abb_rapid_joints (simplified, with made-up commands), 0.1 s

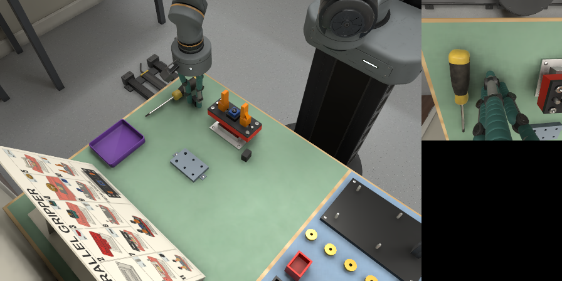R joints -13 73 49 116 -3 17 73, 380 -254 21, 1 0 -100, -67 75 0, 22. Torso joints 753. Base. Camera 840 278 809, -40 -41 -82, -69 73 -3
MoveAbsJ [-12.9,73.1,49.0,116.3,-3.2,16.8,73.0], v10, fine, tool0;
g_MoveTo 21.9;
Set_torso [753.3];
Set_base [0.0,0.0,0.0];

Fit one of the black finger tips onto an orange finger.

g_MoveTo 10.1;
Set_base [0.0,0.1,0.0];
